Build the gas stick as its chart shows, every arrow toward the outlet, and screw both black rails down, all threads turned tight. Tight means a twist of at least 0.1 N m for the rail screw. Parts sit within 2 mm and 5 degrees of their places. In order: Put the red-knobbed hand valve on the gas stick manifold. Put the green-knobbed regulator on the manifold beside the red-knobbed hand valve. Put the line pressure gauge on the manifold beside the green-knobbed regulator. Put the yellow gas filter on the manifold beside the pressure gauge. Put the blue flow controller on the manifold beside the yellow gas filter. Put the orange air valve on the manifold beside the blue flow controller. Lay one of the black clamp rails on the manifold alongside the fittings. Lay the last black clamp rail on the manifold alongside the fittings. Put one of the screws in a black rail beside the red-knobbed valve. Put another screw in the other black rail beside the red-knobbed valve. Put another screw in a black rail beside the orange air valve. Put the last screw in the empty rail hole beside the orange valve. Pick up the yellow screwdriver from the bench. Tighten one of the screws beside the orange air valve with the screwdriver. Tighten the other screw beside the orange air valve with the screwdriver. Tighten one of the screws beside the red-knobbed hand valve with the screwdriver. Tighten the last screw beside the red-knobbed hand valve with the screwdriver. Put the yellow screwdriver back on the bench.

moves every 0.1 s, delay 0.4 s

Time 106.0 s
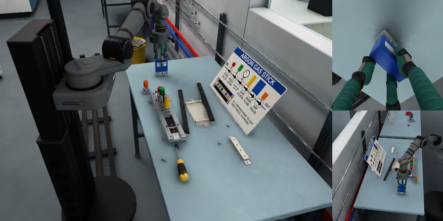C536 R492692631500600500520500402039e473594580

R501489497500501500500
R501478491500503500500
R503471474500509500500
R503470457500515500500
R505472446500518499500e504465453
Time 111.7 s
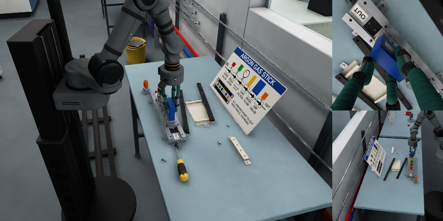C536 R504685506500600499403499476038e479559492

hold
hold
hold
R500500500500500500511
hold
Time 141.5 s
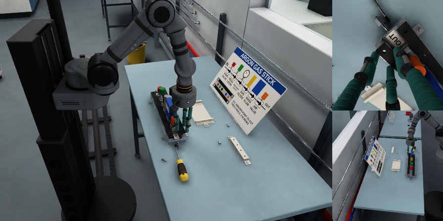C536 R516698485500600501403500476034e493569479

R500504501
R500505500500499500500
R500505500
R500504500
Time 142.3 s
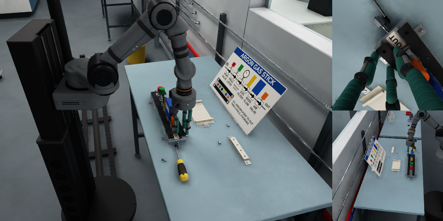C536 R516701485501600501403501475034e495571480

R500501500500500500508
hold
hold
hold
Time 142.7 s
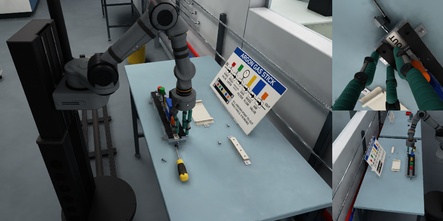C536 R516701485500600500403501475034e496572480

hold
R504496501500509500500
R508492503500519500500
R512493504500530501500
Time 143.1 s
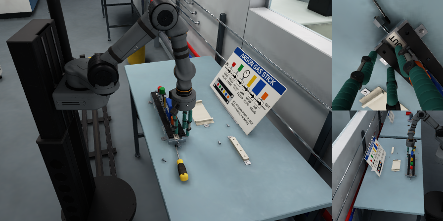C536 R516702485500600500403500475043e496572480

R519495506501540500500
R527496510501546498497
R536497516501548496500
R545497522501549494500
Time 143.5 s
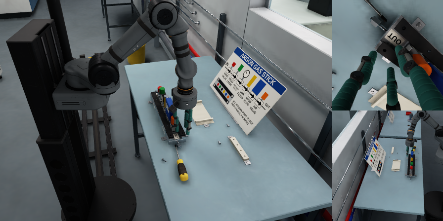C536 R517700485499600500400499495044e496571480

R505502506500492499500 B500500500
hold
hold
R496501496501500500500
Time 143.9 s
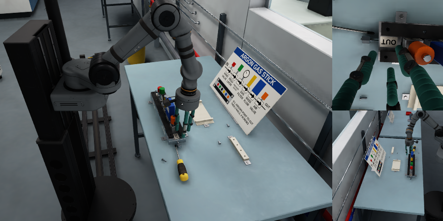C536 R521699483497600500413498548041e500572480

hold
R505497501
R512490501
R520487502499509500500
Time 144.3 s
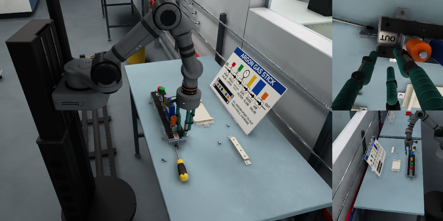C536 R517700483493600498410494544041e499572481

R526489505498524499500
R527493507498536499500
R522498507498543498500
R519502506498545498500
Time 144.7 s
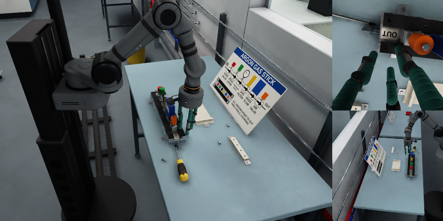C536 R521697483493600499411494545041e499571480

R518503507498545498500
R518503507498546498500
R518503507498546498500
R518503507498546499500
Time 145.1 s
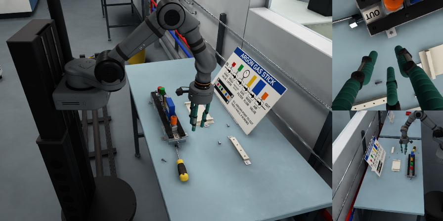C536 R532695486494600499449498586041e502572482

R518503507499546499500
R519503507499546498500
R518503507498546498500
R518503507498546498500
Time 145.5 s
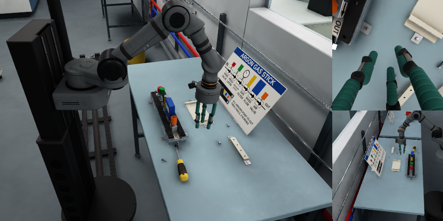C536 R540697489495600499516502599041e507575485

R518503507499545499500
R518503507499545499500
R518503507499546498500
R518502507499546498500
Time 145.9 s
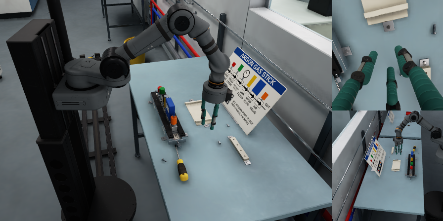C536 R548698492496600500576503564041e511579488

R518502507499546499500
R519503507499546499500
R518504507500546498500
R518503507500546498500
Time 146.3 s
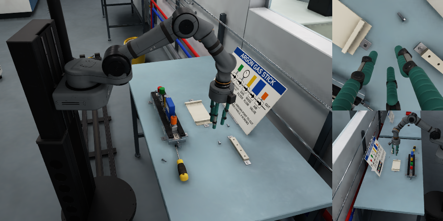C536 R556699495498600500600502500041e515583491

R518502507500545499500e506514505
R516503506500542499500e507515504
R515505505500537499500
R511506504500528499500
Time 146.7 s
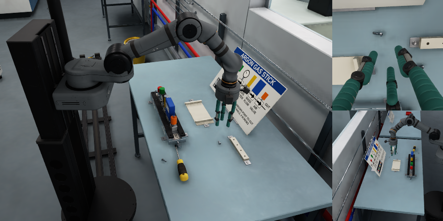C536 R564701498499600500576501435041e519588495

R507507504500518499500
R505506501500510499500
R502503500500504500500
R500501500500501500500
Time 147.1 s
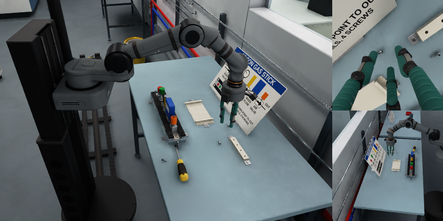C536 R571703500500600500526500403041e522594497

R500500500
hold
R500502500500501500483
R500507500500502500500
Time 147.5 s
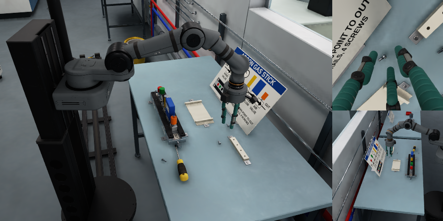C536 R572705501500600500512500401041e523598498

R500511500500502500500
R501511500
R500508500
hold
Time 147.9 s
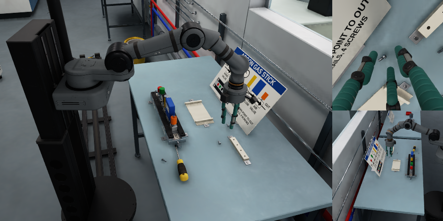C536 R572705501500600500511500401040e523598498

hold
hold
R501501500
R501502500
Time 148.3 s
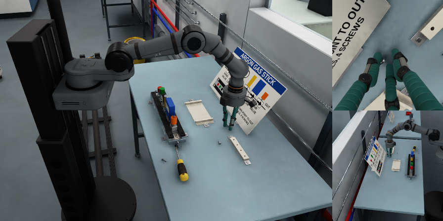C536 R572709501500600500510500400024e524601498

R500504500
R500504500
R500504500
R500500500
hold
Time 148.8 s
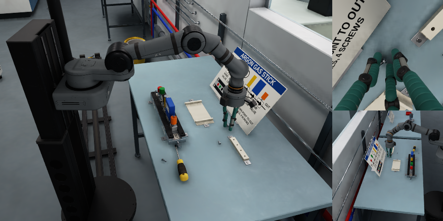C536 R572710501500600500510500400024e524601498

hold
hold
hold
hold
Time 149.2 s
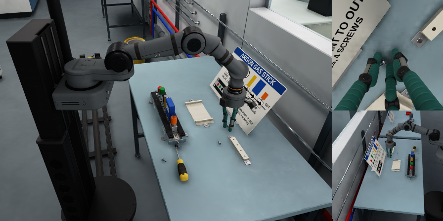C536 R572711501500600500510500400024e524602498

hold
R500500501
R500500501500500500486
hold
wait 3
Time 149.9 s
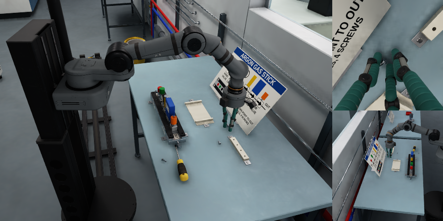C536 R572711501500600500510500401024e524602498

hold
hold
R500500500500500500506
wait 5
R498489501499497499500
R496480503498490499500
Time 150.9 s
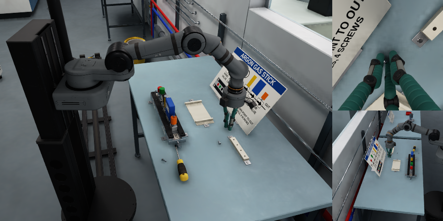C536 R572711501500600500510500401013e524602499

R490482508495476498500
R484490513492463498500
R482495516490457498500
R481497516488455499500
R481498516487455501500
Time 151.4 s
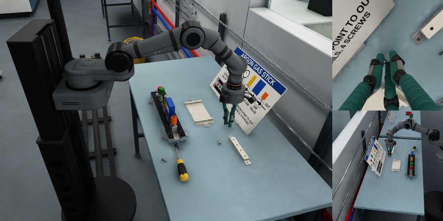C536 R571705502502600498522497402013e523597499

R481497516487455502500
R481497516486455504500
R481497516485456505500
R481497516483457506500
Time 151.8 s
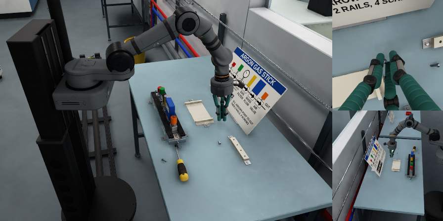C536 R563703509510599486577484438013e517587509

R481497516482457507500
R482497517482457508500
R481497516481458510500
R481497516480459512500
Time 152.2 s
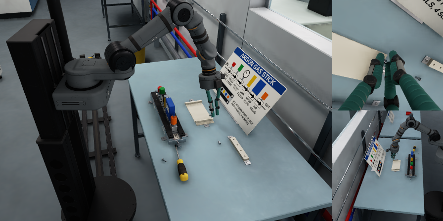C536 R555702516518595475598483506013e512582520

R481497516479460513500
R481497517479461513500
R480497517478462514500
R480497517477462516500
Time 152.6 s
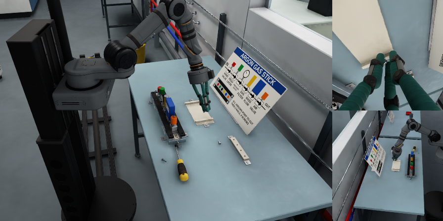C536 R546700523525590464574507567013e506581533

R480497517476463518500
R480497516475465519500
R481497516475465519500
R481497516474466520500
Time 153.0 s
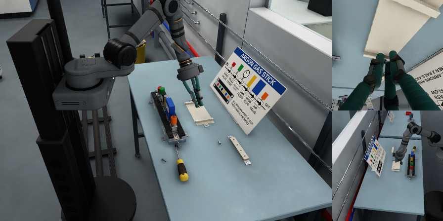C536 R538699531532582453518543588013e499582548

R480496517473467521500
R480497517472469523500
R480497517472470524500
R480497516471471524500
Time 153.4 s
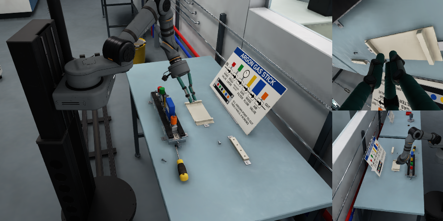C536 R529697538538573444458568560013e491586563

R480496516471472525500
R480496517470474526500
R480497517470475527500
R480497516469476528500
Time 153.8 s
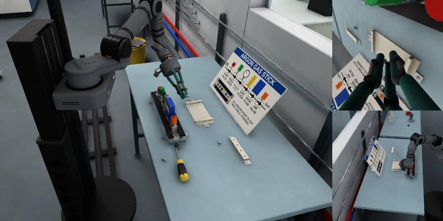C536 R521696545543562435419558502013e482592577

R480496516469477529500
R480496517468479529500
R480497517468481529500
R480497516467483530500
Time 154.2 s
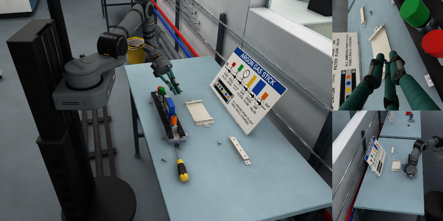C536 R512694553548550428414511450013e471599589

R480496516467484531500
R481496517467485532500
R481497516468487531500
R483498513471490528500
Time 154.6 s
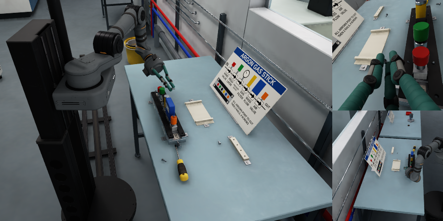C536 R504692560552536422441449437013e460608597

R487500509476492523500
R495506502484495516500
R501510497491498509500
R503507496
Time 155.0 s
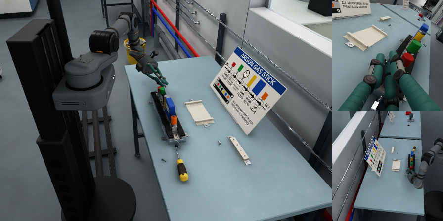C536 R495690567554522419488407466013e450618603

R502502499499499501500
R500500500
hold
hold
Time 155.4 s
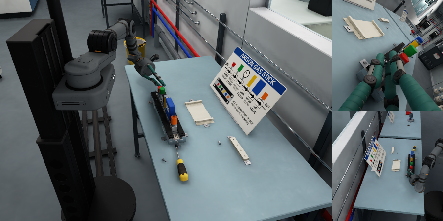C536 R493693568555516418509401487013e447627604

R501503499501500501500
R502505499
R502504499500501501500
R501503499
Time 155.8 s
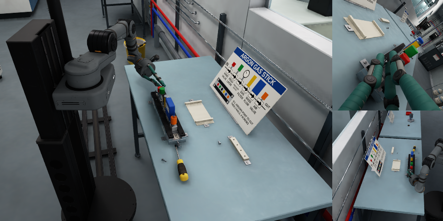C536 R493693568556516419510401487013e447627604

R500503500
hold
hold
hold
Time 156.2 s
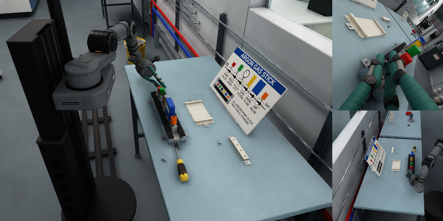C536 R494695567555517418511402486013e448628603

hold
R500501499
hold
R501501500
R501501500
R500502500
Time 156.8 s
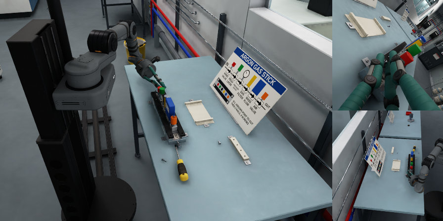C536 R494695567555517418511402486013e448629603

R500502500
R500503500
R500504500
R500505500
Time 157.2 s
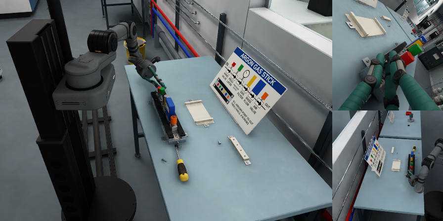C536 R494696567555517418511402486013e448629603

R500504500
hold
hold
hold
